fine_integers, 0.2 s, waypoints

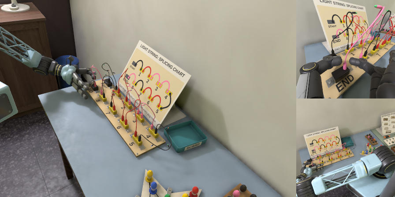R 721 165 78, 46 -86 -21, -88 -47 -1, 18, tips 0 -22 158, 30 124 157, 0 20 160, -30 122 159. Base. Camera -15 -559 751, 70 36 -61, 52 -85 9
72072,16451,7811,17470,-10633,14247,1819,0,-2167,15772,3034,12447,15673,0,1982,15974,-3034,12205,15938,0,0,0

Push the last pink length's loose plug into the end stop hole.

71788,17013,8391,17471,-10632,14247,1787,0,-2151,15780,3034,12459,15660,0,2034,15973,-3034,12570,15569,-3,-2,0
